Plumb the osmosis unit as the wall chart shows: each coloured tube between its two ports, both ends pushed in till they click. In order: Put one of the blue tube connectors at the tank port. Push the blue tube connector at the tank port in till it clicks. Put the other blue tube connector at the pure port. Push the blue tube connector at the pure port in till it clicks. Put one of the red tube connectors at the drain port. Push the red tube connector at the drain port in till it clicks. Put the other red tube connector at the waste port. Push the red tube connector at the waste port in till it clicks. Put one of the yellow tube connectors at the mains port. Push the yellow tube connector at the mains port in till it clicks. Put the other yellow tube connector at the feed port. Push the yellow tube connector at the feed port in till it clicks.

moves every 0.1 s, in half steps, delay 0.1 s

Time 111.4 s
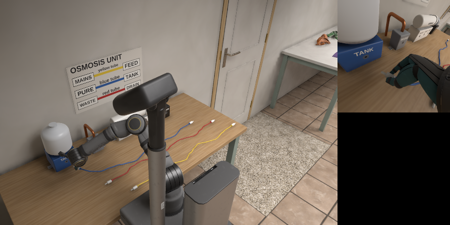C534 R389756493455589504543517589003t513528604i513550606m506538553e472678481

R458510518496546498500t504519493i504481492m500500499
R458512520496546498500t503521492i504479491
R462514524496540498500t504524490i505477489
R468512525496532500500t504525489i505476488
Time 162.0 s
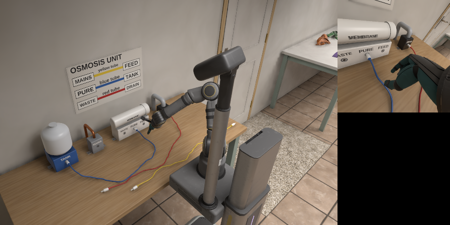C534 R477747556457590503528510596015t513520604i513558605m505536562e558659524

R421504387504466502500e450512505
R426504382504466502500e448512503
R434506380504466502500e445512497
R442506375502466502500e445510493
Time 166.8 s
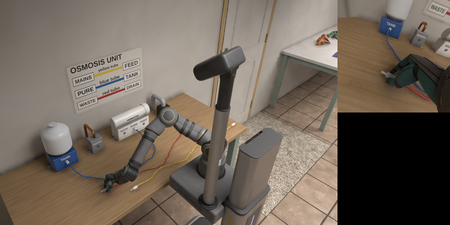C534 R429769468462590478449500586005t513527605i513552606m505536562e505685508

Rt501508497i502491496m500500498
Rt501511497i502490496m500500497
hold
Rm500500497
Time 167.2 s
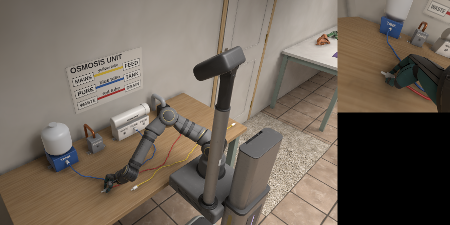C534 R429769468462590478449500586004t513527604i514549605m505536561e505686508

Rm500500497
hold
hold
R503484512500502500500t501516494i502485494m500500497
R508466523500506500500t502524490i504477489e516482517
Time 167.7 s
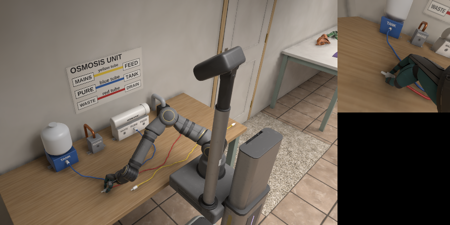C534 R429769468462590477449500586003t513527604i514550605m506536557e505685508

R519452546496518500500t502522491i504479491
R529452568494530499500t502514496i503486495m500501498
R532458585490540499500t501511497i502489496
R535466595490544499500t501514496i502486495
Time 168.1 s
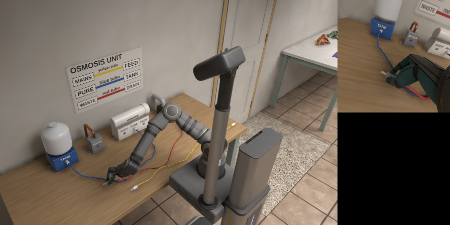C534 R432762476460589480459503591003t513528604i514550605m506537554e509681512

R536474599490544499500t502517494i502484493
R536478603490544499500t502519492i503481492
R536484605490546499500t502517494i503484494e540484536
R534486605488546499500t502511496i501489496
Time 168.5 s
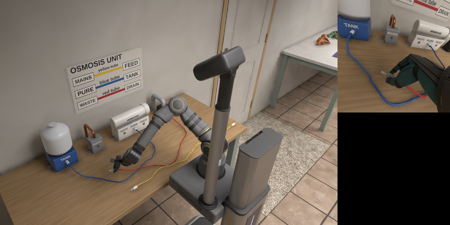C534 R438757493455588485484509598003t513528604i515549605m506538553e516676517

R534490605490546499500
R532490605490546499500
R532492605490546499500
R530494606490546499500
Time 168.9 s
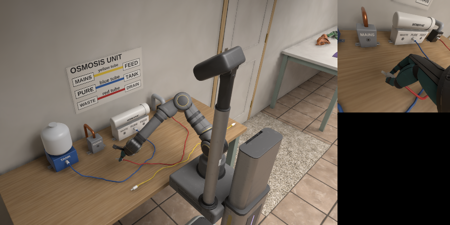C534 R443755511453588492511515598004t513527604i513550605m506538553e523674523

R528498606490544499500
R524500608490544501500e523510530
R522502608490544499500e519516530
R518504609490546499500e515522529
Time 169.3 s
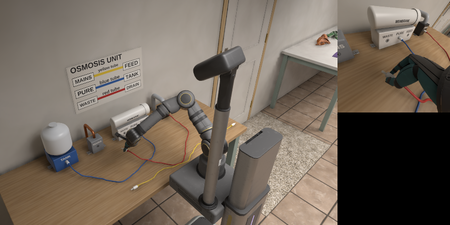C534 R447755529451587499536521591004t514527604i513550605m506538553e528673528

R514506607490546499500
R508508606490546501500
R502512604490544501500t501514495i502486495
R493514597490540501500t502517494i503484494
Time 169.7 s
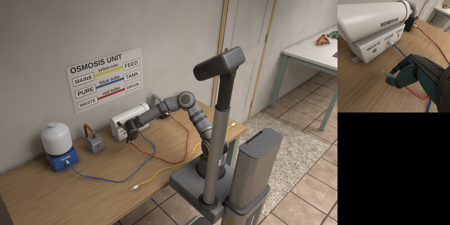C534 R450756548453588506559526576004t514527604i513550605m506538553e529678532

R486516580492530501500t502519493i503482492
R482514560496518500500t502521492i504479491
R487510535t503523490i505477489
Rt503525489i505476488
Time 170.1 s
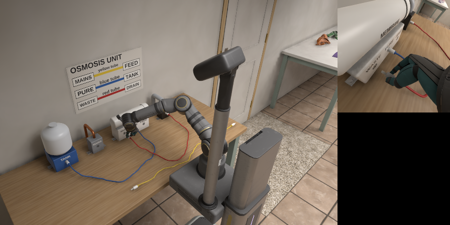C534 R447759561454588510571530564003t513528604i513549605m506538553e526685534

R498500504t503522491i504479491
Rt501514495i502486495m500501499
Rt501511496i502489496
Rt501511497
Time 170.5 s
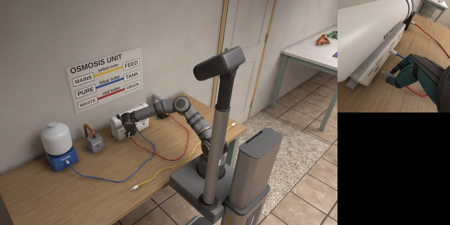C534 R447759562454588511571529564003t513528604i513550606m506538553e525686534

hold
hold
R500500498
hold
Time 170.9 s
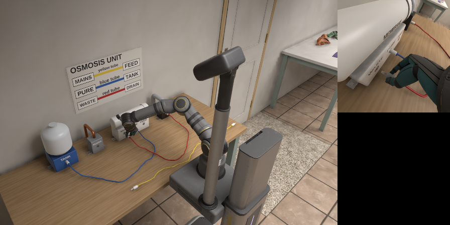C534 R446759562454588511571529564004t513527604i513550605m506538552e525686534

hold
hold
R502498502
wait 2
R499500506
R495500513
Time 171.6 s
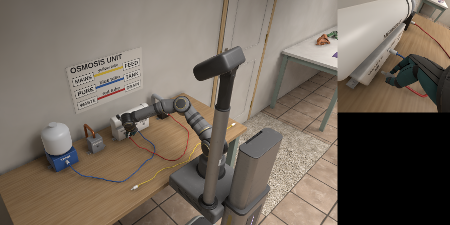C534 R446759562454588511571529564004t513527604i513550605m506538552e525686534

R491500515
R491498515
R491498513
R493498513
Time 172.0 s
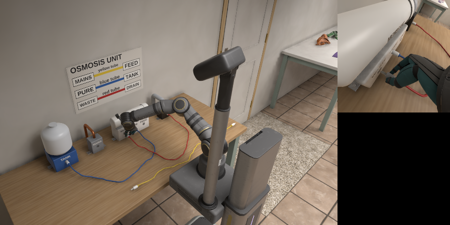C534 R445760564454588511571529564004t513527604i513550605m506538552e524687534

R491498511
R491498509
hold
R496498504
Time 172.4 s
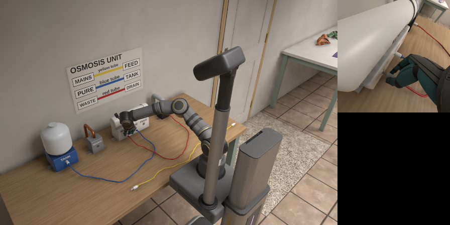C534 R443760566454588511571529564004t513527604i513550605m506538552e522689534

Rt503515495i502487495
Rt504517494i503484494
Rt504519492i503482492
Rt504524489i504476489
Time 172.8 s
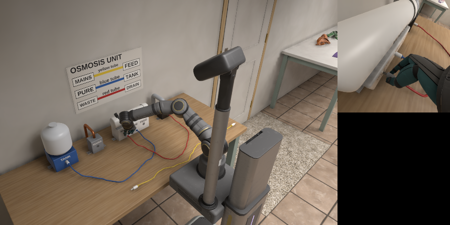C534 R443759566454588511571529564003t513528604i514550605m506538552e522689534

R497498506t505527487i506473486
R493498511t505527487
hold
R493500509
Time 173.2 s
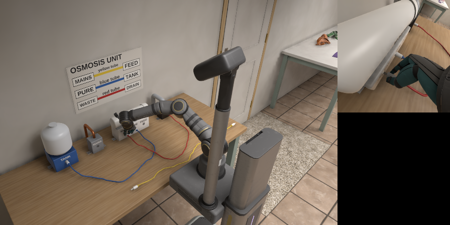C534 R443759567454588511571529564002t512529604i513550605m506538552e522690534

R496502504
R498504502t504521491i504478490
Rt501507498i501492498
Rt500499500i500501500
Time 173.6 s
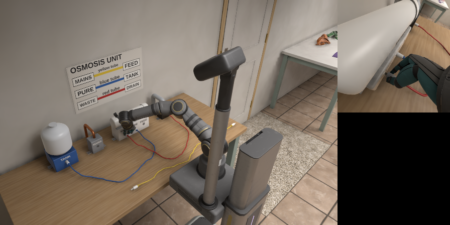C534 R442760567454588511571529564003t512529604i513550605m506538552e521690534

Rt500499500
Rt500499500i500502500
Rt501498500i500502500
Rt501496500i500504500
hold
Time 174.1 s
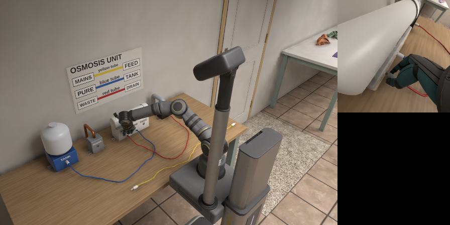C534 R442760567454588511571529564007t512526604i513553606m506538552e521690534

Rm500500501
Rt500499500m500499505
R504500498
R519502484m500498506
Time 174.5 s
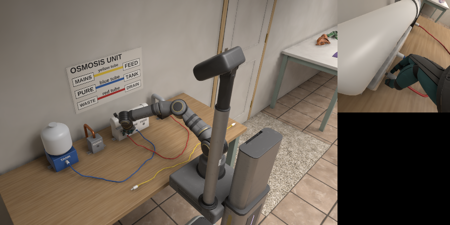C534 R442760567454588511571529564011t513523604i513556606m506538553e521690534

R531502471m500500504
R530502473
R519500484m500500502
hold
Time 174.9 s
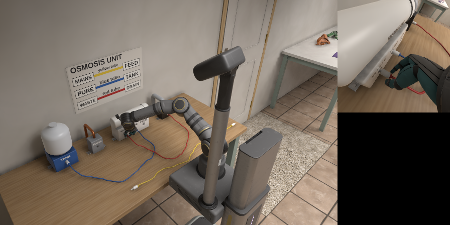C534 R446760563454588511571529564011t512523604i513556606m506537559e524687534

Rm499500502
hold
Rt500504501i500494500m500500502
hold
Rt500504500i500493499
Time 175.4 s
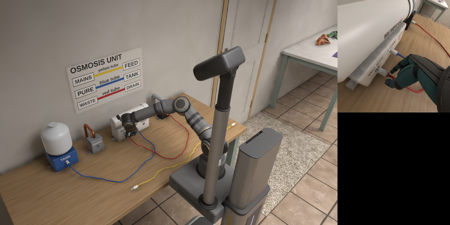C534 R446761563454588511571529564009t513524605i513554606m505537562e525687534

Rt500506500i501493500
Rt500506500i501494500
Rt500505500i501495500
Rt500506500i501495499
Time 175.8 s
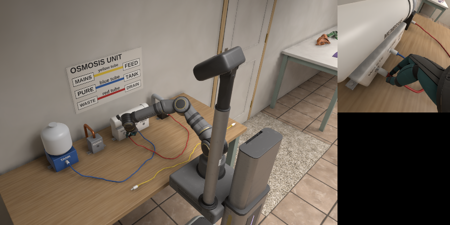C534 R446761563454588511571529564000t512530605i514547606m506537562e525687534

R500498502t500501499i501493498
hold
Rt500503499i500496499
Rt501514496i501490496m500500499
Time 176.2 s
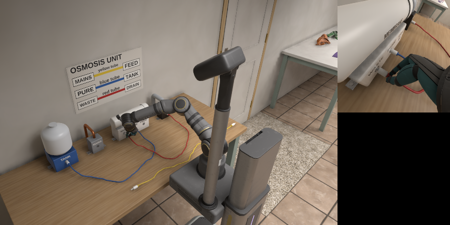C534 R446760563454588511571529564000t513529605i514545606m506537562e525687534

Rt502519494i503485494m500500497
hold
R498496504t502519493i503483493m500500497
R497496506t502522491i504480491m500500497
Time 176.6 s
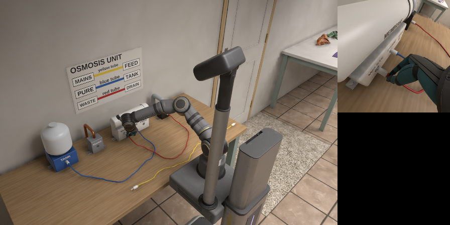C534 R446760563454588511571529564000t513532605i514544606m506537560e525687534

R495496509t503525489i505478488
R493498511t503528487i505475486m500500497
R491500513t504530485i506473484
R489498515t504530484i506471483m500500497
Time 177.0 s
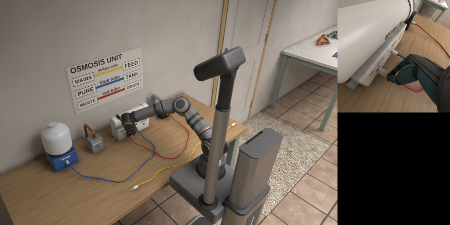C534 R446760563454588510571529564000t513533605i514544606m506537557e524687534

R488498517t504530484
Rm500500498
Rm500501498
hold
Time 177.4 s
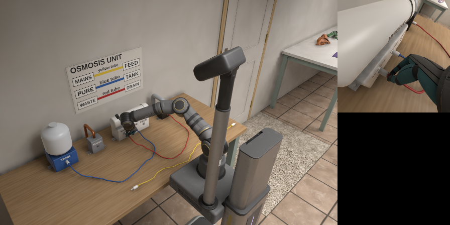C534 R445760564454588510571529564000t512533605i514544606m506537554e523688534

hold
R498498504t504527487i505474486
R502498500t503514494i503487494m500499504
R504498500t501498499i500503499m500498507
R502498502t500492500i499509500m500500506
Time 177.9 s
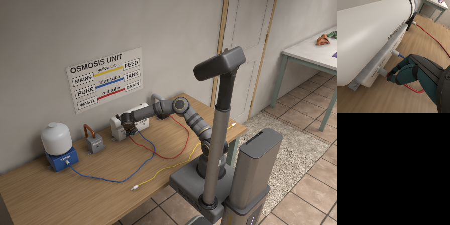C534 R446760564454588511571529564000t514533605i517544606m506537555e524688534

Rt498491500i495510500m500500505
Rt499493500i497509500m500500504
Ri498503500
Rt501500500i499500500
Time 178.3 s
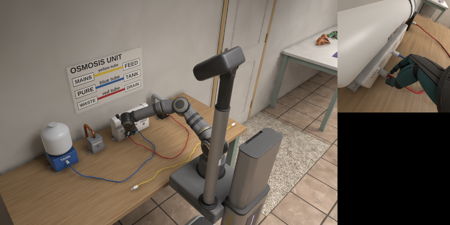C534 R445760564454588511571529564008t512525604i513554605m506536561e524687534

hold
R502496498t501498500i500503500
R505480493t500495500i500505500
R512464483
R521450466502490500500
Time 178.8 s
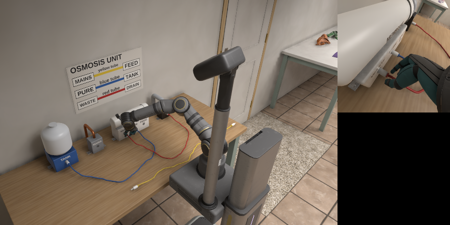C534 R446758563454588511571529564012t513522604i513557605m506536562e524687534

R529448449504480500500
R532452433506468499500e550440493
R533462423508462499500e551442491
R532474417508456499500
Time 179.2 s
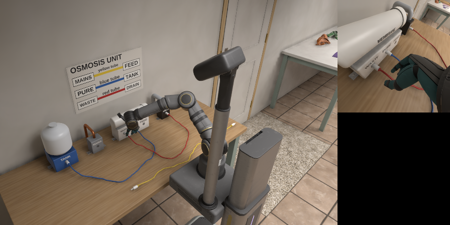C534 R450750554453588508563528573015t513520604i513559606m506536562e530678533

R530484413510454501500
R528488411510454501500
R526492411510454501500
R522494412508456499500
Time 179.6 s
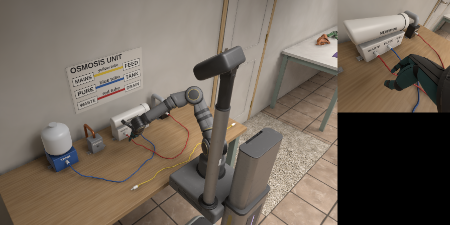C534 R455747539451587500541523588015t513520604i513559606m506536562e538669530

R518498412508456499500
R508500411508456499500
R498502412508454499500e498490484
R485504411510454501500e487498489
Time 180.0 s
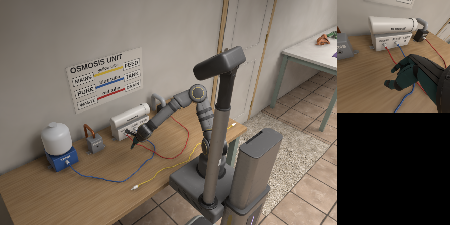C534 R458747524452587492517518597015t513520604i513559606m506536562e541663526

R477504410510454501500
R477506406510454501500
R481508405508456501500
R495510404508456501500
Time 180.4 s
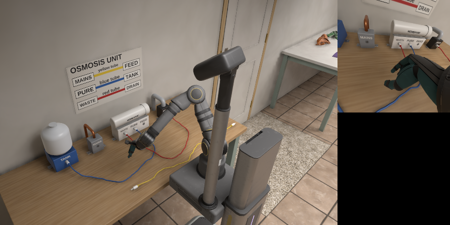C534 R454748508455588485490511599015t513520604i513559606m506536562e538663523

R511512405508454501500
R537514406510454501500e496492484
R558518410510454501500e507488485
R573522419508456501500e511486487
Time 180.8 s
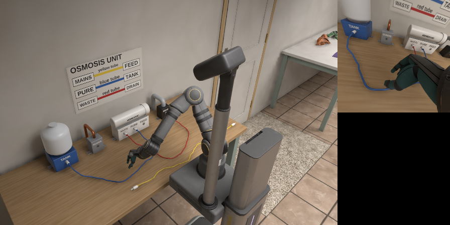C534 R457750491459589479464506593015t513520604i513559606m506536562e535662520

R574524429508458499500e509486487
R559530442506464499500e497496492
R540532456506470499500e485506495
R520524474504480500500e484508500
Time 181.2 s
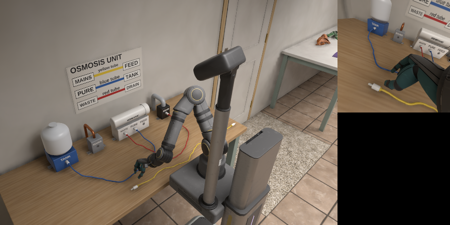C534 R469755479464590474443501582015t513520604i513559606m506536562e536660518

R509512489e490504501
Re496500500
hold
hold
hold
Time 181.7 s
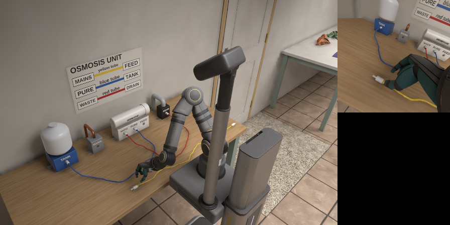C534 R471757476466590473438500578015t513520604i513559606m506536562e534661518

hold
R500500504
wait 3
R491508495t500501500i500499500
R483518490t501505499i501495499m500500499
R476530484498502500500t500502500i500498500m499500500
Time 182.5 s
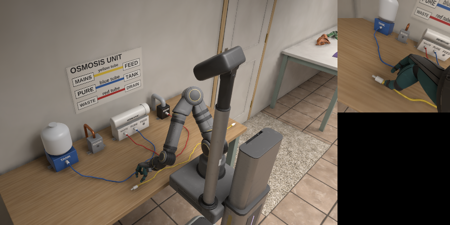C534 R470757476466590473438500578015t513520604i513559606m506536562e534661518

R476538484t500504499i500496499
R483542488t500507499i500494499m500500498
R487542491t500499500i500501500m500501500
R494536497500500502500t500498501
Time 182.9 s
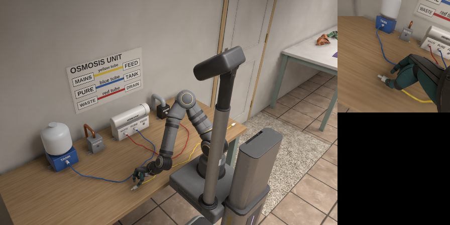C534 R466764473466590473438501579008t513524604i513554605m505536562e525667517

R498528500
R500516502m500500501
hold
hold
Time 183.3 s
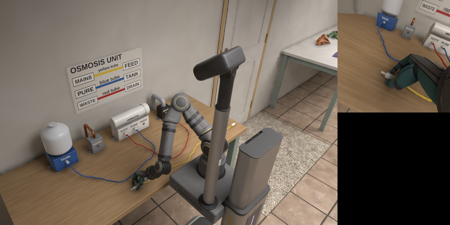C534 R465769473465590473438500579012t513523604i513557605m505537562e520671517

Rt499503500i499498500
Rt499505500i499496500
Ri500496500
R500504502t499506500i500495500
Rt499506499i500495500
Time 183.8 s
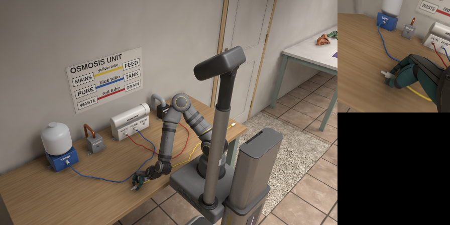C534 R466769473466590473438500579009t513524605i513554605m505537562e520671517

Rt499507499i500495500
Rt499507499
Rt499505499i501497499
Rt499509497i501493497m500500498
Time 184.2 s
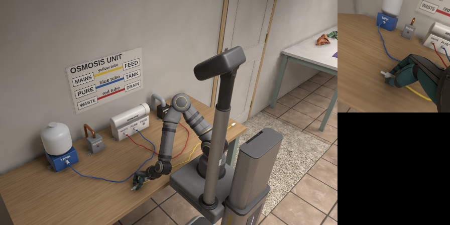C534 R466769473465590473438500579005t514526605i513551606m505537562e520671517

Rt500512496i502490496m500500497
hold
Rm500500497
Rm500500497
